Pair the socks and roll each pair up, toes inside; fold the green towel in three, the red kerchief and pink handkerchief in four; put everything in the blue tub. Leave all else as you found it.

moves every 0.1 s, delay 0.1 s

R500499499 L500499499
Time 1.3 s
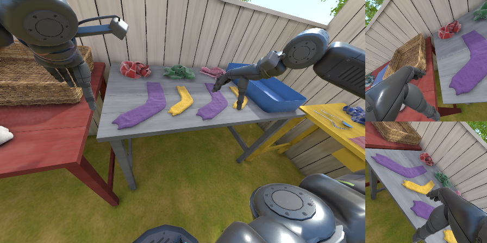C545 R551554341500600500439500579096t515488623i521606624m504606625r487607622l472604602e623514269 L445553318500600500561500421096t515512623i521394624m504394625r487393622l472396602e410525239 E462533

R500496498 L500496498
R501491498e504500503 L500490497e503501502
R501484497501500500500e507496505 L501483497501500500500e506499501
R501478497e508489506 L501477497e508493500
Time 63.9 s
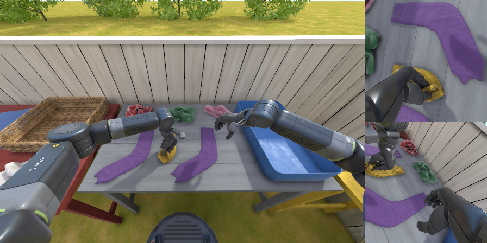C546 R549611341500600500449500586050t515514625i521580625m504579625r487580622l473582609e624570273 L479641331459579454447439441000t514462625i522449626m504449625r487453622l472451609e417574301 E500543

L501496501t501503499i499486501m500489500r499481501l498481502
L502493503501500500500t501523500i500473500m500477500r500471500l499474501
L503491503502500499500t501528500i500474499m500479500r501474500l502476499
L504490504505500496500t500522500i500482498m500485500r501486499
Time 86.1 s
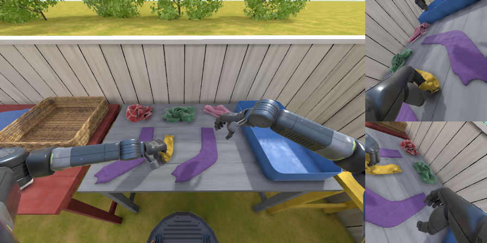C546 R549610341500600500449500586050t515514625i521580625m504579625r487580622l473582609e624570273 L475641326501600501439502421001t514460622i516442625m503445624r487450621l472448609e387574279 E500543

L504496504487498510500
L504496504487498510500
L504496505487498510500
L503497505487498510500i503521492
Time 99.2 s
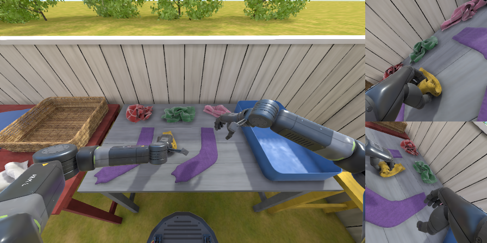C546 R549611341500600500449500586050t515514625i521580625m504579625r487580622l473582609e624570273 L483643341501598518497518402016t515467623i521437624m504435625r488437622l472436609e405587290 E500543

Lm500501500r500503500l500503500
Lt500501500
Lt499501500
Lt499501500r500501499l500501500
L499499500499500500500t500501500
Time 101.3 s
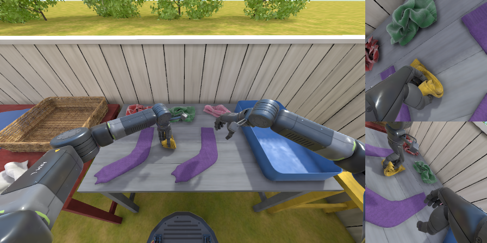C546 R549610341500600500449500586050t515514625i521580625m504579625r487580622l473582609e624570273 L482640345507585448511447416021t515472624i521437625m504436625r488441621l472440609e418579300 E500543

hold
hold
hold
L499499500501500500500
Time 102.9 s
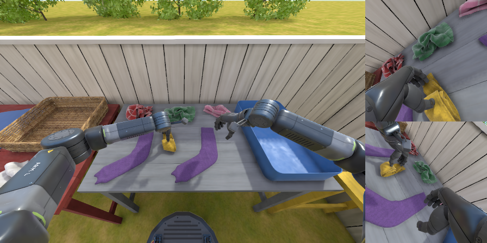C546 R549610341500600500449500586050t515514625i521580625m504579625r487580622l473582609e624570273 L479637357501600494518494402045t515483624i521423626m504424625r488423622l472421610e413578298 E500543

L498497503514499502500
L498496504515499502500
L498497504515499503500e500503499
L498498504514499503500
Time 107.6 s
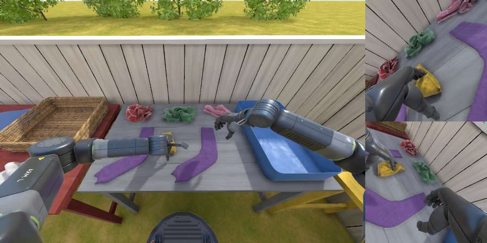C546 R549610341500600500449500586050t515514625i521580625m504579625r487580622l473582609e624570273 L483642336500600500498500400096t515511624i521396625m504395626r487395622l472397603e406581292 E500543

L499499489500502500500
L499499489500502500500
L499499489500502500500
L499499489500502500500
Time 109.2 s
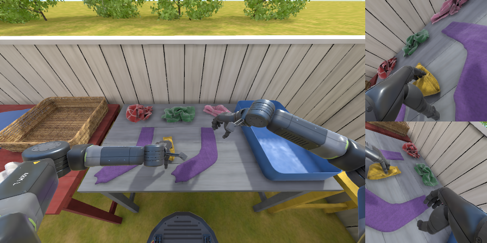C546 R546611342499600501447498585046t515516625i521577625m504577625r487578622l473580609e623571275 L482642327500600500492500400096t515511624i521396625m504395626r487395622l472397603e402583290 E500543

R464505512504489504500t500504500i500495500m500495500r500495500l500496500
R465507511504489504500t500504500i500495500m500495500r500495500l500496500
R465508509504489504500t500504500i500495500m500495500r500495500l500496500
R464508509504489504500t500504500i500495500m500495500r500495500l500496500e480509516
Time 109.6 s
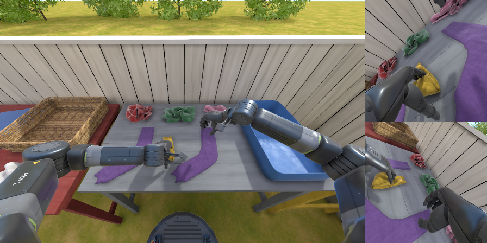C546 R530614348492600506433491574033t515522625i521570625m504570625r487571622l473575609e615575282 L482642327500600500492500400096t515511624i521396625m504395626r487395622l472397603e402583289 E500543

R464509508504489504500t500505500i500495500m500495500r500495500l500496500e480508515
R463509507505489504500t500505500i500495500m500495500r500495500l500496500
R464511505505489504500t500505500i500494500m500495500r500495500l500495500 L500499499
R465512505504488504500t500505500i500494500m500495500r500495500l500495500
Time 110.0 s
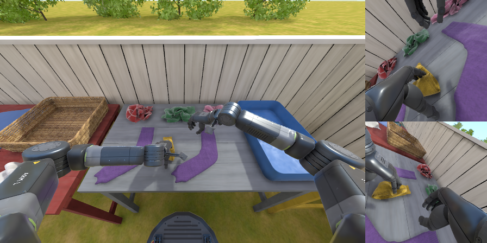C546 R514618351486599509423483561021t516527625i521564626m504563626r487565622l472570609e606580289 L482642327500600500492500400096t515511624i521396625m504395626r487395622l472397603e402583289 E500543

R465512503504488504500t499505500i500494500m500494500r500495500l500495500
R465512502504490504500t499505500i500494500m500494500r500495500l500494500
R464513501503491504500t500505500i500494500m500494500r500495500l500494500
R464513500502492503500t500505500i500494500m500494500r500494500l500494500
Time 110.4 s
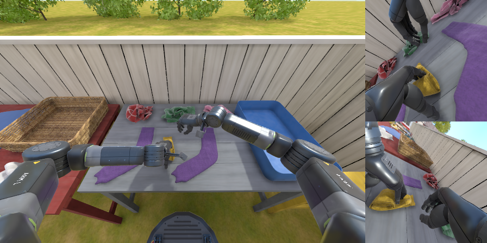C546 R499624353478597512415476547008t515533625i521557626m504556626r487558622l472563610e596584293 L482642327500600500492500400096t515511624i521396625m504395626r487395622l472397603e402583289 E500543

R465514500502492503500t500506500i500494500m500495500r500494500l500494500
R467516500502493503500t500506500r500495500l500494500
R474523500501493503500t500506499l500495500
R482528499501494502500t500505498i500497499m500498499
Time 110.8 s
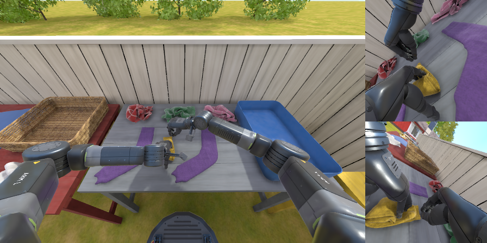C546 R485631353473596511412471537000t515539625i521551626m504551626r487552622l472555610e585589296 L482642327500600500492500400096t515511624i521396625m504395626r487395622l472397603e403583289 E500543

R492527499t501513495i499492497m500496498
R498520499501499501500t502517493i499490495m500495497e494507498
R501510500t501509497i499493497m500497499r500496500l500498500
Rt503518493i499487495m500494498l501496500
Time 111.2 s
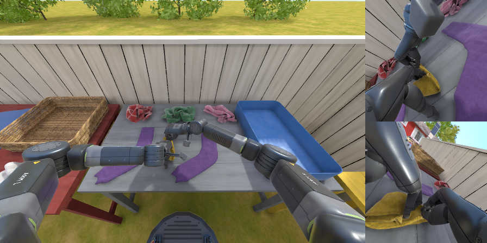C546 R481641353471595510410469532000t514543623i521551625m504549625r487551622l472553610e579594296 L482642326500600500492500400096t515511624i521396625m504395626r487395622l472397603e403583289 E500543

R500499499t505529485i498480492m501491496
Rt505531483i498479490m501491495 L500499499
Rt505531483m501491495
Ri497481490
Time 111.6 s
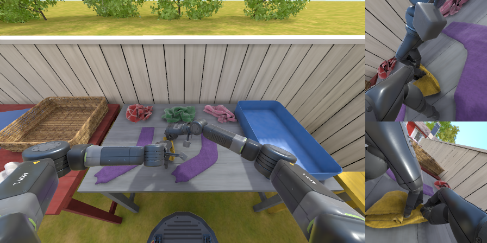C546 R481641354471595511411469532000t514545623i521549625m505548625r487547622l473549610e579594296 L482642326500600500492500400096t515511624i521396625m504395626r487395622l472397603e402583289 E500543

Ri497480490
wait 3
R500499498
R500500499
R500501499
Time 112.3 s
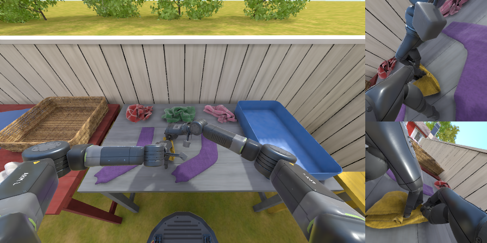C546 R481641353471595511411469532000t514546623i522550626m505548625r487547622l473549610e579594296 L482642326500600500492500400096t515511624i521396625m504395626r487395622l472397603e402583289 E500543

hold
R500500499
R500500499
R500500499
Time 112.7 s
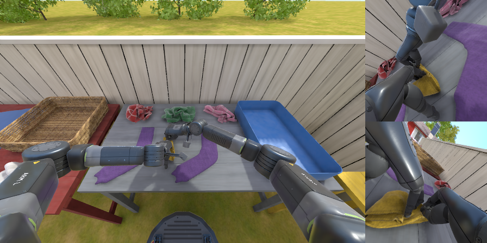C546 R481642353471595511411469532000t514546623i522550626m505548625r487547622l473549610e578594295 L482642326500600500492500400096t515511624i521396625m504395626r487395622l472397603e402583289 E500543

R500500499
R500500500
R500500500
hold
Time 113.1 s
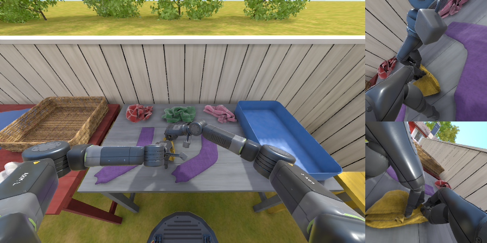C546 R481642353471595511411469532000t514546623i522550626m505548625r487547622l473549610e578595295 L482642326500600500492500400096t515511624i521396625m504395626r487395622l472397603e402583289 E500543

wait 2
R500499499
R500500499
hold
R500500499
R500500499
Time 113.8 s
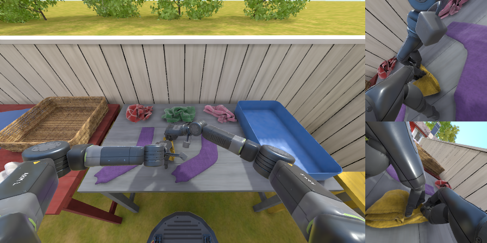C546 R481643354471595511411469532000t514546623i522550626m505548625r487547622l473549610e578595295 L482642326500600500492500400096t515511624i521396625m504395626r487395622l472397603e402583289 E500543

R500501499
hold
R500500499
R500500500
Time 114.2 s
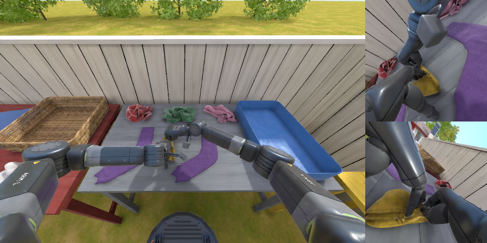C546 R481644353471595511411469532000t514546623i522550626m505548625r487547622l473549610e578595295 L482642326500600500492500400096t515511624i521396625m504395626r487395622l472397603e402583289 E500543

R500501500
hold
R500500499
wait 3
L500499498500501500500
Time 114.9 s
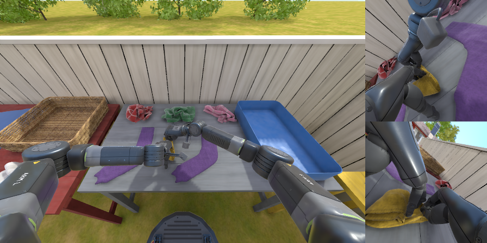C546 R480644354471595511411469532000t514546623i522550626m505548625r487547622l473549610e577595295 L482642327500600500492500400096t515511624i521396625m504395626r487395622l472397603e402583289 E500543

L499499496500502500500
L498499493500503500500
L497499491500504500500e494496498
L497499491500504500500e493495497
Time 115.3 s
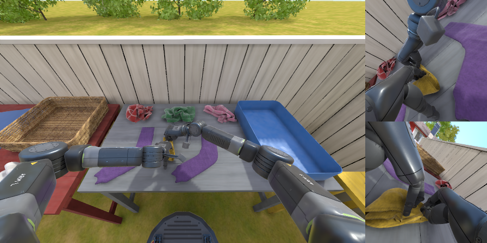C546 R480644354471595511411469532000t514546623i522550626m505548625r487547622l473549610e577595295 L482642325500600500489500401096t515511624i521396625m504395626r487395622l472397603e401582289 E500543

L497499492500503500500
L497499491500504500500
L497500491500504500500
L497499492500504500500
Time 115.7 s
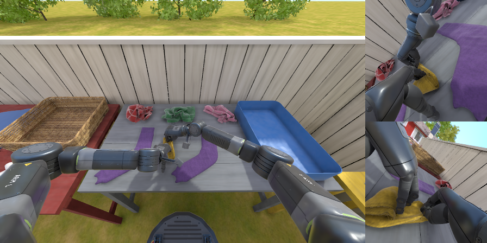C546 R481644354471595511411469532000t514546622i522550626m505548625r487547622l473549610e577595295 L480642321500600500483500401096t515511624i521396625m504395626r487395622l472397603e398581287 E500543

L497499492500504500500
L497499491500504500500
L497500491500503500500
L497500491500503500500
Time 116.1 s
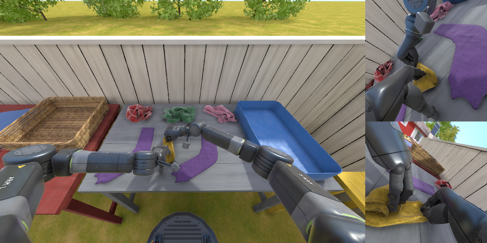C546 R481644354471595511411469532000t514546622i522550626m505548625r487547622l473549610e577596295 L479642318500600500478500403096t515511624i521396625m504395626r487395622l472397603e396581285 E500543

L497499492500504500500
L498499493
L499499495500502500500
hold
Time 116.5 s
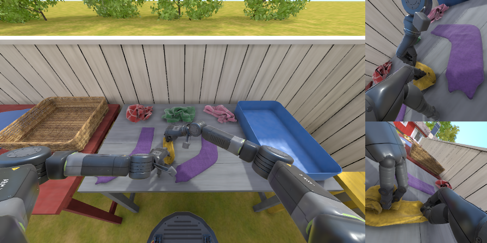C546 R481644354471595511411469532000t514546622i522550626m505548625r487547622l473549610e577595295 L478642315500600500474500404096t515511624i521396625m504395626r487395622l472397603e393580283 E500543

hold
L500499499
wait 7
L501500500502500500500t500494501i500504501m500503500r500504500l500503502
L501500501504500499500t500493501i500505501m500504500r500505500
L501500501504501499500t500493501i500505501m500504500r500505500l500503502
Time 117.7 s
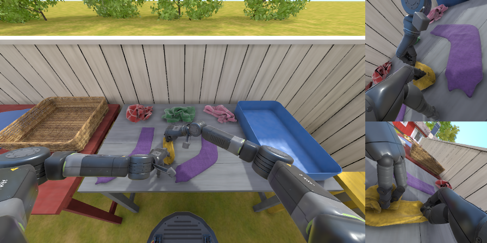C546 R481644354471595511411469532000t514546622i522550626m505548625r487547622l473549610e577595295 L478642315500600501473501404096t515509624i521397625m504396626r488396622l472397603e393580283 E500543

L501500502503501499500t500495500i500504500m500504500r500505500l500503501
L501501502502500499500t500496500i500504500m500504500r500505500l500503502
L500501502503500499500t500497500m500504500r500505500l500505502
L501500502503500499500t500496500i500503500m500505500r500505500l500505502
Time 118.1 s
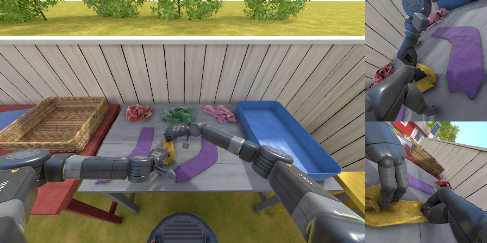C546 R481644354471595511411469532000t514546622i522550626m505548625r487547622l473549610e577596295 L478643316502600505472506404084t515501625i521403626m504401625r488403622l473403606e392581282 E500543

L501500502503500499500t500496500i500503500m500505500r500505500l500502501
L501500502503501500500i500503500m500505500r500505500l500504502
L501500502502501500500t500497500i500503500m500505500r500505500l500508501
L501499502t500496500i500503500m500505500r500505500l500503501
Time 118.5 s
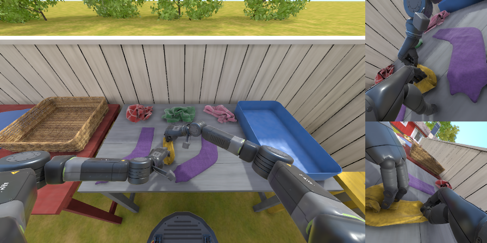C546 R481644354471595511411469532000t514546622i522550626m505548625r487547622l473549610e577596295 L478643318503599510472510405075t515497625i521407626m504407625r488409622l472407608e392582281 E500543

L501499502501500499500i500503500m500505500r500505500l500505500e501498502
L502499502502500499500t500497500i500503500m500505500r500505500l500505500
L502499502t500497500i500503500m500505500r500505500
L501498502501501500500t500497500i500503500m500505500r500505500l500505500
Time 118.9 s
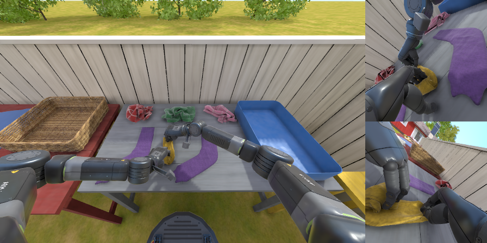C546 R481644354471595511411469532000t514546622i522550626m505548625r487547622l473549610e577595295 L479643319504599512471512405067t515493625i521410626m504413625r488415622l473415609e392582281 E500543

L501499502502501500500t500496500i500503500m500505500r500505500l500505500
L501499502i500503500m500505500r500505500l500505500
L501499502502500499500t500496500i500503500m500505500r500505500l500505500
L501499503t500496500i500504500m500505500r500505500l500505500
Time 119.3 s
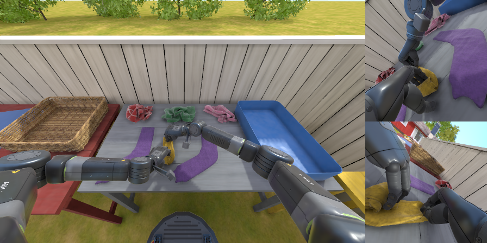C546 R481644354471595511411469532000t514546622i522550626m505548625r487547622l473549610e577595295 L479643320504599514470514406058t515489625i521414626m504419626r488421622l472422609e392582281 E500543

L501500502502500500500t500496500i500504500m500505500r500505500l500505500
L502499501502501500500t500496500i500504500m500505500r500505500l500505500
L501499501502501499500t500495500i500504500m500505500r500505500l500505500
L501499502503500499500t500495500i500505500m500505500r500505500l500505500
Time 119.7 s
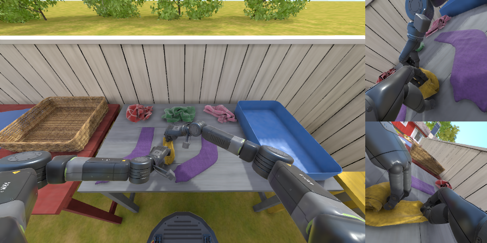C546 R481644354471595511411469532000t514547622i522550626m505548625r487547622l473549610e577595295 L479643322505599516470517406048t515485625i521419626m504425626r488427622l472428609e392583281 E500543

L501499502503500499500t500495500i500505500m500505500r500505500l500505500
L502499502504500499500t500495500i500506500m500506500r500505500l500505500
L501499502504500499500t500495500i500506500m500506500r500505500l500505500
L501499501505501499500t500495500i500506500m500506500r500505500l500505500
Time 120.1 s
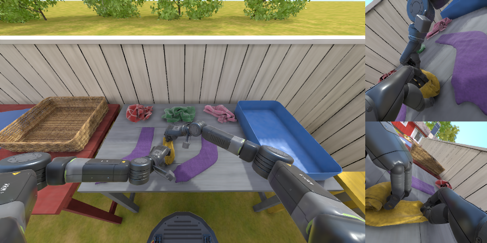C546 R481644354471595511411469532000t514547622i522550626m505548625r487547622l473549610e577595295 L480643323506598520470521407036t515479625i521425626m504431626r488433622l472434609e392584280 E500543

L501500501505501498500t500494500i500507500m500506500r500505500l500505500
L501500501506500498500t500494500i500507500m500506500r500505500l500505500
L501500502507500498500t500494500i500507500m500506500r500505500l500505500
L501500502507500497500t500494500i500507500m500506500r500505500l500505500
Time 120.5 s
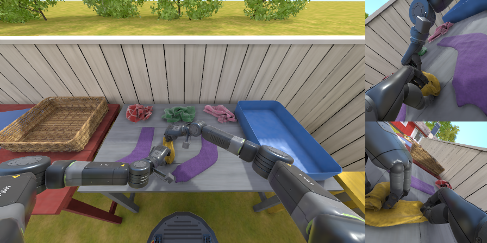C546 R481644354471595511411469532000t514547622i522550626m505548625r487547622l473549610e577595295 L480643324509596527470529409022t515473625i521433626m504438626r488439622l472440609e392585278 E500543

L501500501506501498500t500494500i500507500m500506500r500505500l500505500
L502499502504501499500t500494499i500507499m500506499r500505500l501505500
L502498502t500494499i500507499m500507499r500505500l501506500
L502498502t500493499i500507499m500507499r500506500
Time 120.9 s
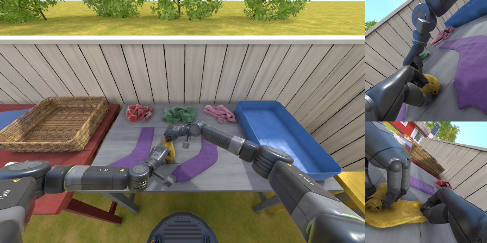C546 R481644354471595511411469532000t514547622i522550626m505548625r487547622l473549610e577595295 L480643325512593535470537412010t515467625i521441626m504444626r488445622l472447609e391587276 E500543

L501498501t500498500m500507499r500506500
Li500507499m500507498
Li500507499m500506498
Li500507499
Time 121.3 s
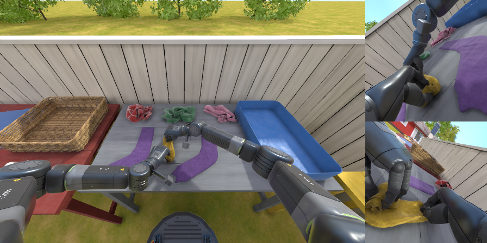C546 R481644354471595511411469532000t514547622i522550626m505548625r487547622l473549610e577595295 L481643326512593535470537412007t515469626i521445626m503448627r488452622l473451609e391587276 E500543

Li500507499
Lt501480495i499509497m501506497
Lt503467488i498515494m502510495
Lt505458480i497520490m502513493
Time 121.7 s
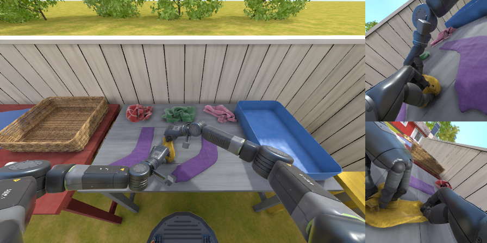C546 R481644354471595511411469532000t514547622i522550626m505548625r487547622l473549610e577595295 L481643326512593535470537412006t515470626i522448626m503450627r488452622l473451609e391587276 E500543

Lt504459481
L501499500
hold
L502499500t504461481i497522490
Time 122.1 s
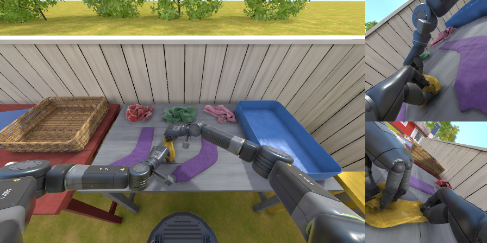C546 R481644354471595511411469532000t514547622i522550626m505548625r487547622l473549610e577595295 L481643326512593535470537412003t516466625i522447626m504449627r488452622l473451609e391587276 E500543

hold
Lm501515492
hold
hold
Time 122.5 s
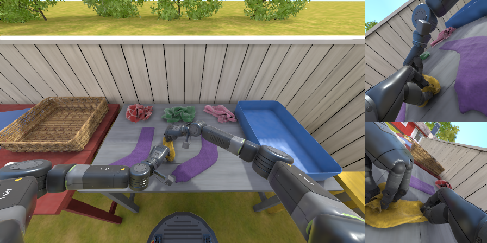C546 R481644354471595511411469532000t514547622i522550626m505548625r487547622l473549610e577595295 L481643326512593535470537412004t515466625i521447626m504449627r488452622l473451609e392587276 E500543

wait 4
R501498499
R503495499 L500498500498500500500
R507491499 L501496500495499501500e502492508
R511485499 L502493502492499503500
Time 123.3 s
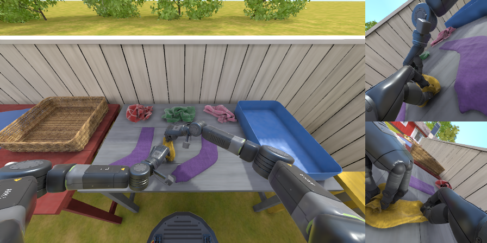C546 R481644354471595511411469532000t514547622i522550626m505548625r487547622l473549610e578595295 L481643326512593534470536412004t516466625i521447626m507449627r488452622l473451609e392587277 E500543

R515481499 L502492503490499504500
R519482500500501500500 L501492504489498504500
R520484499499502499500 L502493504488497504500
R521486500499503499500 L502493504488497503500
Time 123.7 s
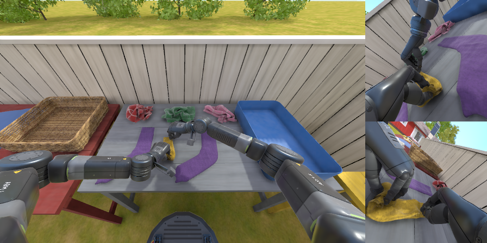C546 R486638354471595511411469533000t514547622i522550626m505548625r487547622l473549610e584592295 L481641327508597524470525408004t516466625i521447626m507449627r488452622l473451609e393582282 E500543

R521488501500504499500 L502493504489497503500
R523490501500504499500t503511495i498491496m500498498r500504500l500504500 L501494505489497503500
R523490501499504499500 L501495506489497503500
R523491501499504499500 L501496506489496503500e511488513
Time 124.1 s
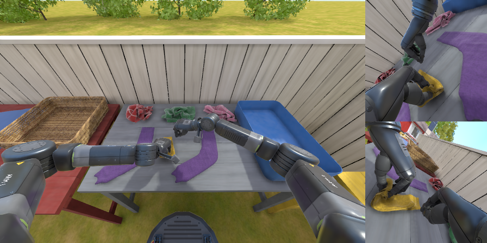C546 R496633354473596512412471538000t514547622i522551626m505548625r487548622l473550610e591590293 L481638329502600505474506404004t516466626i521447626m507449627r488452622l473451609e397578287 E500543

R523492502500505499500t503517491i499486494m500496497 L502496507489496503500t504460480
R524493502500505499500t502509496i499491497m499498499 L501497507489496503500
R524494501499505499500t500500499i499497499m499500500 L501498507489496503500
R523494501499505499500t500496501i498499500m500501501 L501499508489496503500
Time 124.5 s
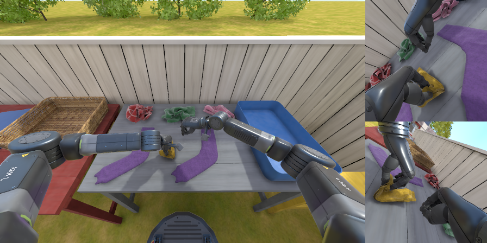C546 R506630356475596513415472544000t515548622i524551626m504549625r487551622l473553610e598587290 L482637331499599489479489403003t516466626i521447626m507449627r488452622l473451609e401574292 E500543

R524495502499506499500t500497500e516492494 L501500509488496502500
R524495502499506499500m500501500 L500500509488495502500
R524496502500506499500 L500501509488495502500
R523495502500506499500 L501501510488495502500
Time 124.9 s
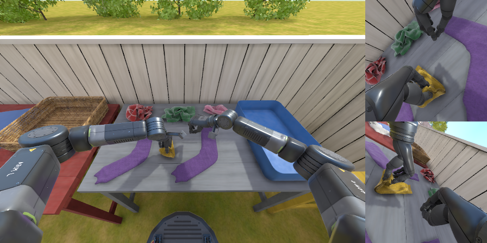C546 R516628357478597513418474551000t514543622i523551626m504550625r487551622l473553610e605584287 L482637334496596472486472405003t515467626i521448626m507449627r488452622l473451609e406572296 E500543

R523497502499506499500 L501502510489495502500
R519497502499505499500m500499500 L501502509491496501500
R513498501500503499500t501501500 L500502506493497501500
R506499499
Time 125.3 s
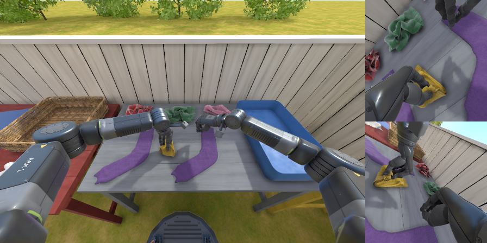C546 R525626358480597514422476558000t514543622i523551626m503550625r487551622l473553610e610582284 L482638338497590456493456410003t515467626i521448626m507449627r488452622l473451609e412572299 E500543

R502499499500501500500 L499499500499500500500
R500499499t501502500
hold
Ri499498499m501499499
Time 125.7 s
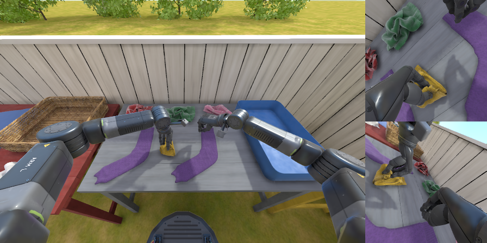C546 R527626358481597515423476559000t514543623i523551626m503550625r487551622l473553610e611582283 L482638339497588453494453412003t515467626i521448626m507449627r488452622l473451609e413572300 E500543

hold
R499499499 L499499499
hold
R499499499
hold
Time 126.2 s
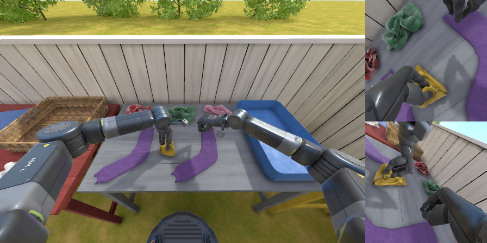C546 R527626358481597515423476559000t514543623i522551626m504550625r487551622l473553610e611582283 L482638339497588454494453412003t515467626i521448626m507449627r488452622l473451609e413572300 E500543

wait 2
R499499499 L499500498503499500500
L499500497506498500500e495497498
Ri500498500 L499501496510498500500
L500502496513497499500
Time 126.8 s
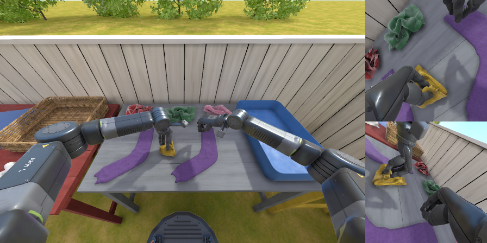C546 R527627358481597515423476559000t514543623i522551626m504550625r487551622l473553610e610582283 L482639338498590457495457410003t515467626i521448626m507449627r488452622l473451609e412572299 E500543

L500504495514497499500
L500503496513497500500
L500502496511497500500
L500501497508498500500
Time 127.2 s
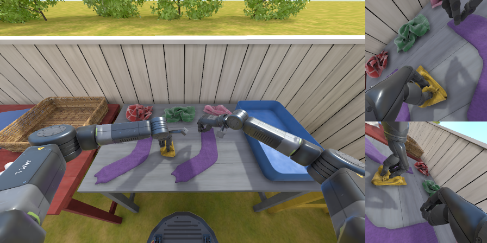C546 R527627358481597515423476559000t514543623i522551626m504550625r487551622l473553610e611583283 L482641338499597475499475403003t515466625i521448626m507449627r488452622l473451609e409573297 E500543

Ri499498499 L499500498505499500500
hold
hold
hold
